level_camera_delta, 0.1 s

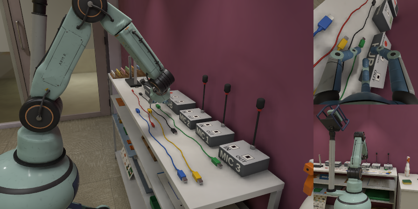R 13 354 1024, -3 58 82, 86 -40 31, 28, tips 0 -22 147, 19 11 146, -19 11 146. Base. Camera 424, 0 35 94, 100 0 0

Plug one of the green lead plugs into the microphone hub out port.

R501506500500500500500i500500500m500500500 B500500500
